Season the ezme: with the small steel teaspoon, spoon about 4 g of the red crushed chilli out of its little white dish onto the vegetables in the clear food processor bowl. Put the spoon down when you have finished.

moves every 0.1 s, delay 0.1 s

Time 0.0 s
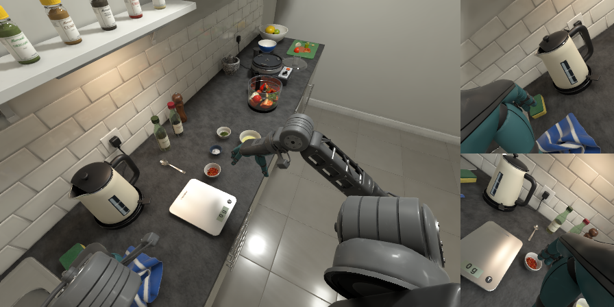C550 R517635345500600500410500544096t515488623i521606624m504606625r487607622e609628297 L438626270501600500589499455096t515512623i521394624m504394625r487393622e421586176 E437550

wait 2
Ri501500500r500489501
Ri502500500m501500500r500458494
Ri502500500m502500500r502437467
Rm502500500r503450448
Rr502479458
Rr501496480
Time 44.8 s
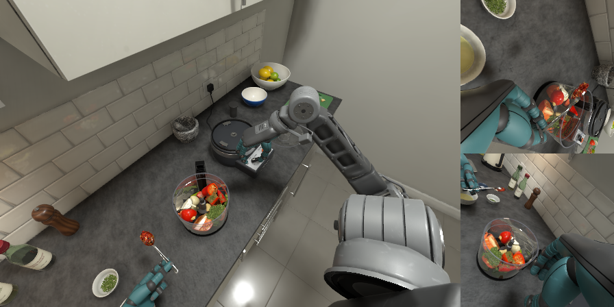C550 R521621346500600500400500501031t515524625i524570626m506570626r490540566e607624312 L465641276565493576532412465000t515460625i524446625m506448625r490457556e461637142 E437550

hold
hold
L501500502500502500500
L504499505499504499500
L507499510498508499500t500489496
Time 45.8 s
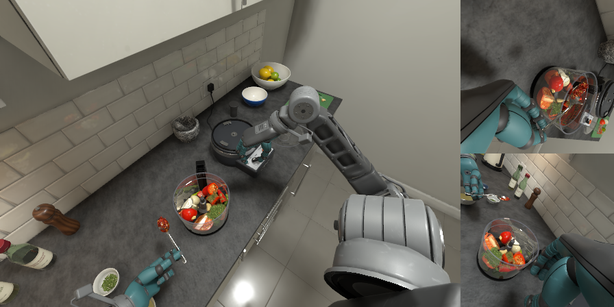C550 R521621346500600500400500502031t515524625i524570626m506570626r490540566e608624312 L472641285582493557519409463000t515460625i524445625m506448625r490457556e455636161 E437550

L515498522495517497500
L512496521494515496500
L510494516490512494500
L506491512486509492500
L501489508481505490500
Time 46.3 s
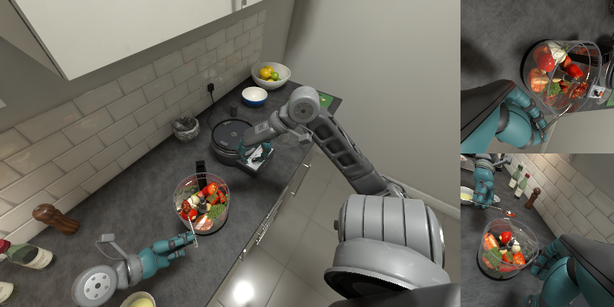C550 R521621347500600500400500502031t515524625i524570626m506570626r490540566e608624312 L479638294594491534501404472000t515460625i524445625m506448625r490457556e451630182 E437550

L498488506478503488500
L497487504476502487500
L497486503475501487500
L497486503475500488500
L497486504476499488500e494481518
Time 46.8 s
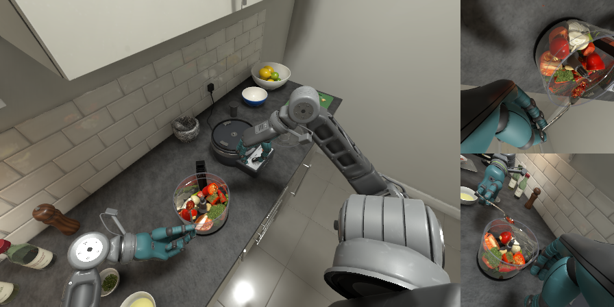C550 R521621346500600500400500502031t515524625i524570626m506570626r490540566e608624312 L478631297592484535478403513000t515460625i524445625m506448625r490457556e449622195 E437550

L497487507477497487500e492480515
L496488509477494487500e495485512
L498488512478491487500e496488508
L499489514479488488500e496491505
L498489516479487489500
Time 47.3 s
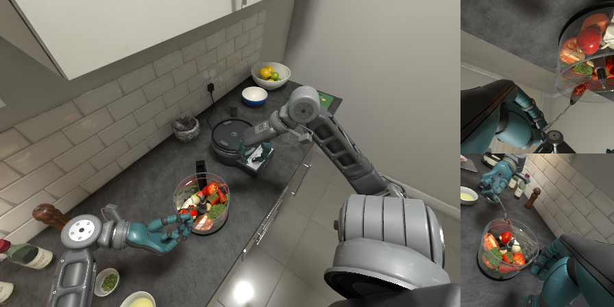C550 R521621346500600500400500502031t515524625i524570626m506570626r490540566e608624312 L477625301585481549457422545000t515460625i524445625m506448625r490457556e447615200 E437550

L498490516479487489500e498495502
L499490515481488490500e495492500
L499492512484489491500e495494499
L500494508489492494500
L500497505493495496500
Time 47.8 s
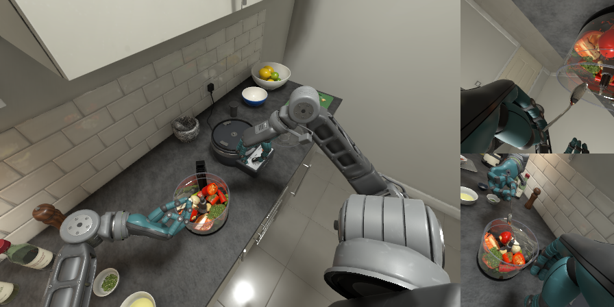C550 R521621346500600500400500502031t515524625i524570626m506570626r490540566e608624312 L475620310567489573432452555000t515460625i524445625m506448625r490457556e445611201 E437550

hold
hold
L500500500500500500500
hold
hold
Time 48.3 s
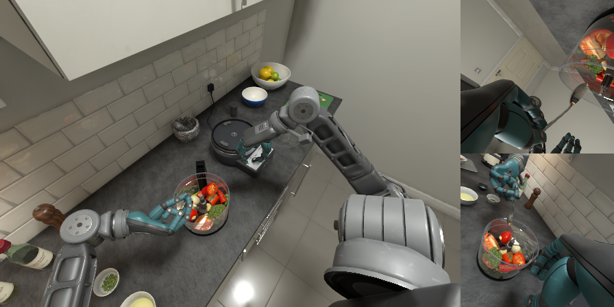C550 R521621346500600500400500502031t515524625i524570626m506570626r490540566e608624312 L475620311565490575429457555000t515460625i524445625m506448625r490457556e445612201 E437550

hold
E503500
E520502
Lt500490497i498505498 E547505
E581509
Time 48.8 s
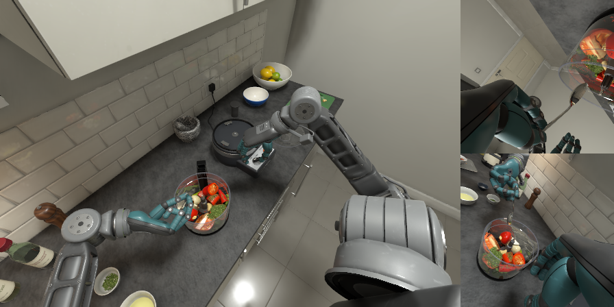C550 R522621346500600500400500502031t515524625i524570626m506570626r490540566e608624311 L475620311565490575429456556000t515460625i524445625m506448625r490457556e445612202 E439550

E613512
E637515
E651517
E653517
E644516
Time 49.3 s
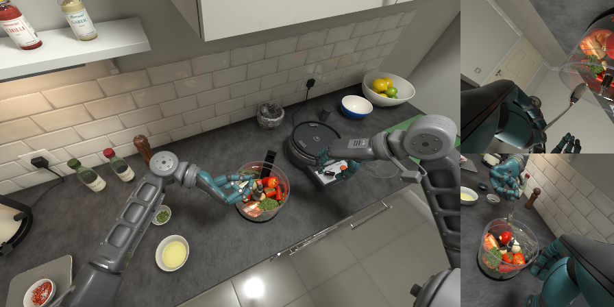C553 R572625324500600500413500550031t515524625i524570626m506570626r490540566e631628252 L515624316593490534465456583000t515460625i523446625m506448625r490457556e435615235 E475554

E624513
E594510
E558506
hold
hold
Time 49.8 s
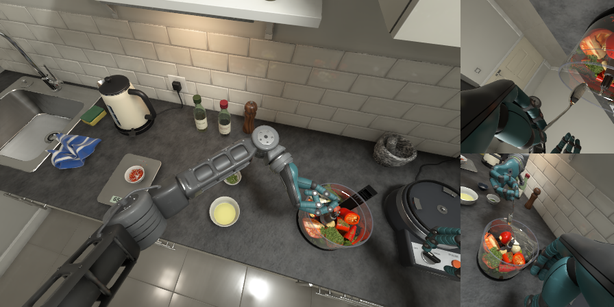C558 R613619257500600500465500594031t515524625i524570626m506570626r490540566e613623164 L564618288594490467526456586000t515460625i523446625m506448625r490457556e450610276 E507558

hold
hold
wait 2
L497499500501502499500
L493498500503504498500
L487495501506506497500
